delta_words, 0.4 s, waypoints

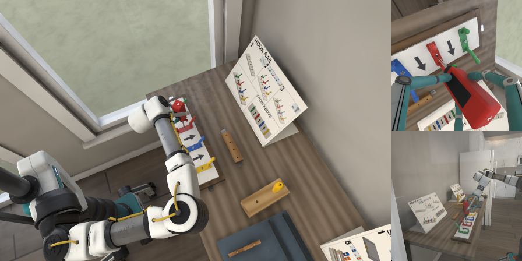R -163 1002 546, 29 83 48, 40 -56 73, 40, tips 0 -18 197, 22 17 199, -25 20 199. Base. Camera 1176, -8 90 42, 100 9 0

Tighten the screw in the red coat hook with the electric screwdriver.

R right 1 down 7 near 1 tipnear 1 close 15t500518494i444478473m559475469 B500500500
